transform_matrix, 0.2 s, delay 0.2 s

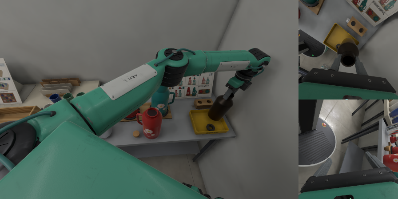R 218 -61 -6, -5 74 -68, 32 65 69, 110. L 705 -139 244, -1 0 -100, 85 -53 -1, 43. Base. Head 27 50. Camera 123 34 736, 57 29 -77, 45 -89 0
right matrix: -0.945 0.323 -0.047 0.218 0.186 0.652 0.735 -0.061 0.268 0.687 -0.676 -0.006; gripper: 0.110
left matrix: 0.533 0.846 -0.008 0.705 0.846 -0.533 0.004 -0.139 -0.001 -0.009 -1.000 0.244; gripper: 0.043
base: 0.000 0.000 0.000
head: 0.470 0.872

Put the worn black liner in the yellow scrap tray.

right matrix: -0.946 0.322 -0.046 0.218 0.186 0.652 0.735 -0.061 0.267 0.687 -0.676 -0.006
left matrix: 0.532 0.847 -0.008 0.705 0.847 -0.532 0.005 -0.139 0.000 -0.010 -1.000 0.206; gripper: 0.033
